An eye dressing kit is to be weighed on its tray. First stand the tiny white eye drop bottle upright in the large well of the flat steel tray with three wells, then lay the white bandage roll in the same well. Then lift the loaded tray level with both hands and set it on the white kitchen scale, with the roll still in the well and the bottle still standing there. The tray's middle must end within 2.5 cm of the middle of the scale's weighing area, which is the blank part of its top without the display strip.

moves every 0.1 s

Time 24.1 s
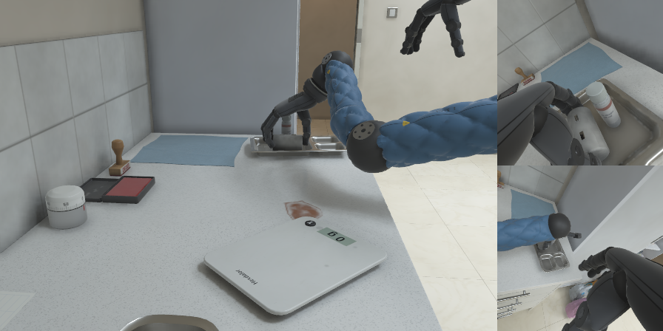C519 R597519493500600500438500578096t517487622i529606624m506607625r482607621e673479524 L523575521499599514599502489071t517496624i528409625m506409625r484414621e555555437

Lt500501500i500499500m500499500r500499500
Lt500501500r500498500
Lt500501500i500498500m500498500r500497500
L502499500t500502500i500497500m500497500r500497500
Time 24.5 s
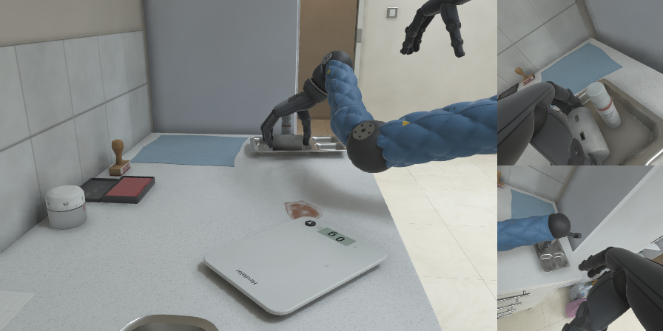C519 R597519493500600500438500578096t517487622i529606624m506607625r482607621e673479524 L523575521499599514599503489074t517499624i528408625m506407625r484413621e555555437

Lt500506500i501494500m500494500r499493500
Lt500506500r499490500
hold
L501498499
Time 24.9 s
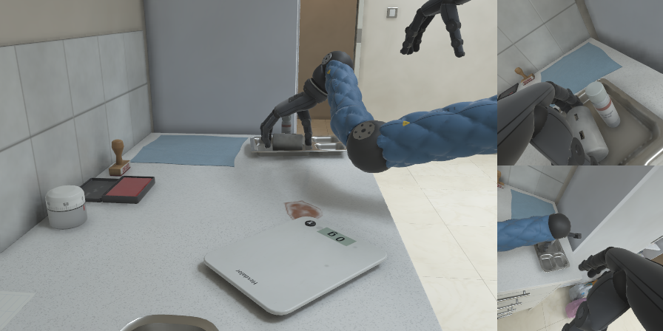C519 R597519493500600500438500578096t517487622i529606624m506607625r482607621e673479524 L523576522499599514599503489086t516505623i528402625m506402625r483403621e555555437

hold
hold
hold
hold
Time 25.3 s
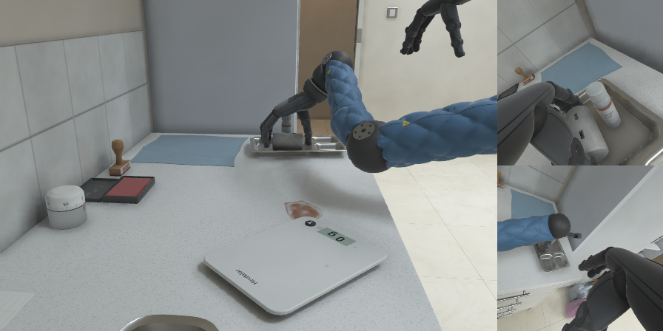C519 R597519493500600500438500578096t517487622i529606624m506607625r482607621e673479524 L523575521499599514599502489087t516505623i528402625m506402625r483402621e555555437

hold
hold
hold
hold
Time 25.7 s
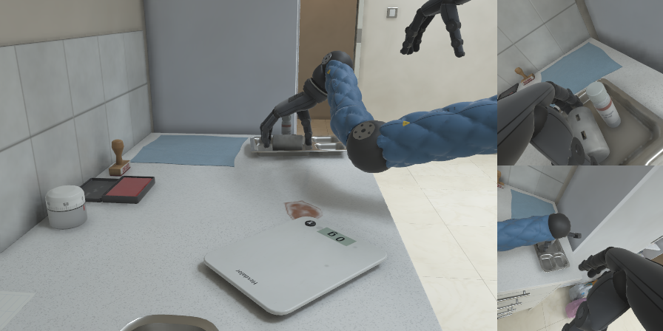C519 R597519493500600500438500578096t517487622i529606624m506607625r482607621e673479524 L523575521499599514599502489087t516505623i528402625m506402625r483402621e555555437

hold
hold
hold
hold
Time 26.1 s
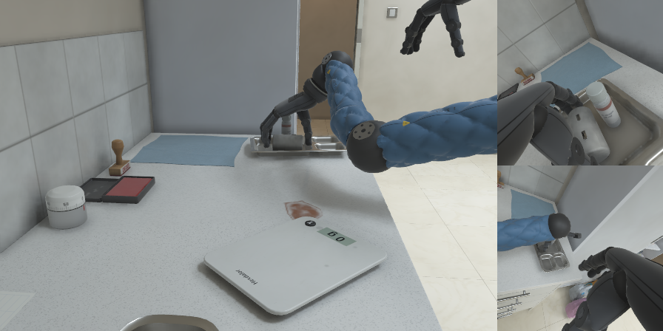C519 R597519493500600500438500578096t517487622i529606624m506607625r482607621e673479524 L523575521499599514599502489087t516505623i528402625m506402625r483402621e555555437

hold
L502487500
L502474500
L501460499
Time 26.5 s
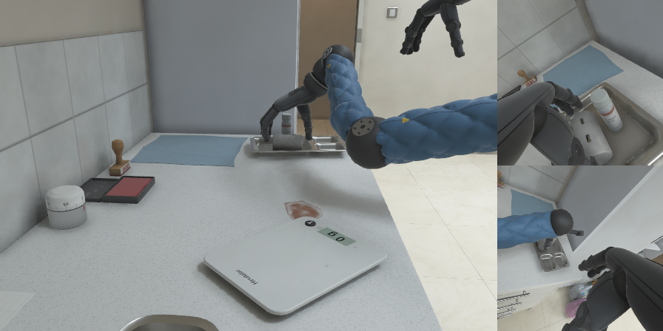C519 R597519493500600500438500578096t517487622i529606624m506607625r482607621e673479524 L523570522499599514599503489087t516505623i528402625m506402625r483402621e554553439

L500452497499501500500t500503500i500498500m500497500r500497500
L496454486497504501500t500508499i501493499m500492500r499494500e491474499
L490463473496507501500i501493499m500492500
L484478460494508501500r500495500
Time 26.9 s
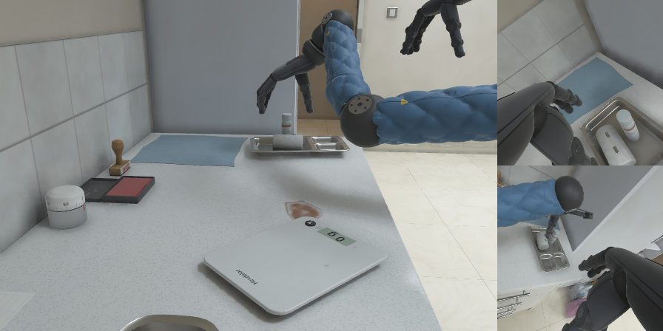C519 R597519493500600500438500578096t517487622i529606624m506607625r482607621e673480524 L521552515499599510599503483096t516511622i529395624m506395625r482397621e550543437

L483491453493509501500r500496500
L484498450493509501500
L485499449494508501500
L487499449495506501500
